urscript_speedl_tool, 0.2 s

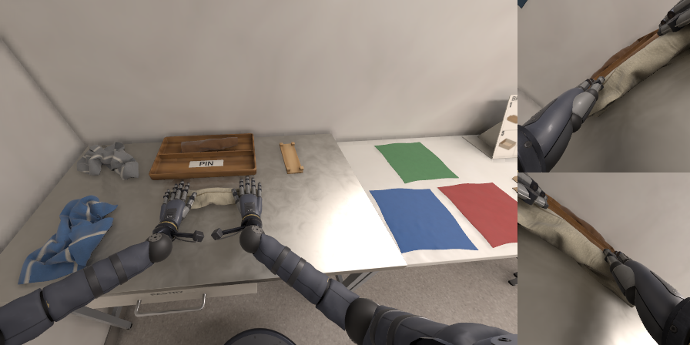R -48 638 439, -5 86 50, -7 -51 86, 29, tips 56 104 74, 27 143 97, 4 153 102, -17 145 98, -40 123 85. L -270 638 417, -4 86 50, 8 50 -86, 31, tips 56 -103 75, 27 -143 97, 4 -153 102, -17 -143 100, -40 -122 86. Base. Head -6 46. Camera 1481, 0 72 70, 100 0 0

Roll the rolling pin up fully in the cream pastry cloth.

speedl(in_tool([-0.003, -0.047, -0.030, 0.00, 0.00, 0.00]), a=5) # right
rq_move(176) # right
set_thumb([0.000, 0.000, 0.000]) # right
set_index([0.000, 0.000, 0.000]) # right
set_middle([0.000, 0.000, 0.000]) # right
set_ring([0.000, 0.000, 0.000]) # right
set_little([0.000, 0.000, 0.000]) # right
speedl(in_tool([-0.002, 0.048, -0.024, 0.00, 0.00, 0.00]), a=5) # left
rq_move(172) # left
set_thumb([-0.007, -0.005, -0.005]) # left
set_index([0.000, 0.000, 0.000]) # left
set_middle([0.000, 0.000, 0.000]) # left
set_ring([0.000, -0.004, -0.005]) # left
set_little([0.000, 0.000, 0.000]) # left
set_base([0.000, 0.000, 0.00])
set_head([0.00, 0.00])
